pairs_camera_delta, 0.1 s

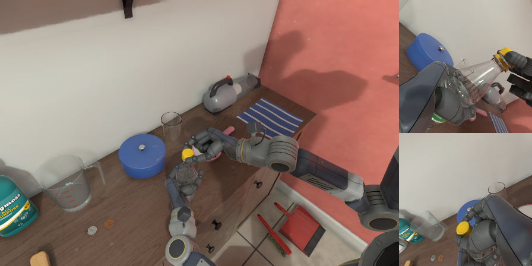R -31 54 629, -90 44 7, -28 -68 67, 14, tips 16 25 124, 16 64 125, 7 45 63, -10 42 56, -22 40 52. L -21 109 722, 54 -57 62, 84 43 -34, 27, tips 14 -19 123, 21 -66 125, 4 -56 125, -13 -60 121, -28 -74 108. Camera 696, 7 -71 -70

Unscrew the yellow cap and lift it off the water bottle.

R: position x=+0 y=-1 z=+1 rotation rx=+1.2 ry=-6.4 rz=-6.4 grip=-14 thumb thumb_x=+1 thumb_y=+17 thumb_z=-5 index index_x=+2 index_y=-18 index_z=-6 middle middle_x=+0 middle_y=+0 middle_z=-1 ring ring_x=-1 ring_y=+1 ring_z=+0 little little_x=+0 little_y=+1 little_z=-1 | L: position x=+2 y=+2 z=+0 rotation rx=-0.6 ry=+3.9 rz=+3.8 grip=-15 thumb thumb_x=-2 thumb_y=-11 thumb_z=-1 index index_x=+0 index_y=+4 index_z=-1 middle middle_x=+1 middle_y=+1 middle_z=+0 ring ring_x=+0 ring_y=+2 ring_z=-1 little little_x=+0 little_y=+3 little_z=+0
